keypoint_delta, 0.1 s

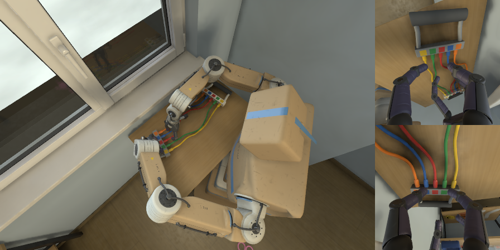R -116 959 363, -21 97 -12, 50 0 -87, 42, tips 0 -29 146, 0 29 146. L -170 934 291, 11 93 35, -49 -25 84, 40, tips 0 29 146, 0 -28 147. Base. Camera 1061, -2 92 40, 100 2 0

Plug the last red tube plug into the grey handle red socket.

R532469504504500496500500504t500500500i500499500 L523474476505502495500499502t500500500i500500500
